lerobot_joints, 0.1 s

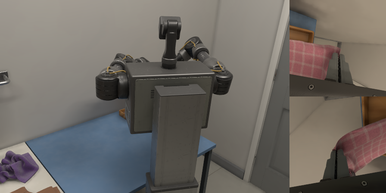R joints 102 6 -130 100 -71 -37 157, 633 -179 983, 68 -26 -69, -28 77 -57, 2. L joints 88 -12 -114 44 -36 -6 2, 747 -111 984, 58 -33 -75, 32 -75 58, 2. Torso joints 798. Base. Camera -1062 354 1755, 89 -20 -41, -21 -98 4
{"right_j1.pos": 102.3, "right_j2.pos": 6.0, "right_j3.pos": -130.2, "right_j4.pos": 100.2, "right_j5.pos": -70.7, "right_j6.pos": -36.5, "right_j7.pos": 156.9, "right_grip.pos": 2, "left_j1.pos": 88.3, "left_j2.pos": -12.3, "left_j3.pos": -113.9, "left_j4.pos": 43.8, "left_j5.pos": -36.1, "left_j6.pos": -6.4, "left_j7.pos": 2.4, "left_grip.pos": 2, "t1.pos": 798.3, "forward.pos": 0.0, "left.pos": 0.0, "turn_left.pos": 0.0}

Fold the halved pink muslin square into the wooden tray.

{"right_j1.pos": 101.2, "right_j2.pos": 6.6, "right_j3.pos": -130.8, "right_j4.pos": 99.9, "right_j5.pos": -71.2, "right_j6.pos": -39.6, "right_j7.pos": 156.2, "right_grip.pos": 2, "left_j1.pos": 87.0, "left_j2.pos": -13.1, "left_j3.pos": -113.9, "left_j4.pos": 42.6, "left_j5.pos": -33.8, "left_j6.pos": -8.0, "left_j7.pos": 2.5, "left_grip.pos": 2, "t1.pos": 797.8, "forward.pos": 0.0, "left.pos": 0.0, "turn_left.pos": 0.0}
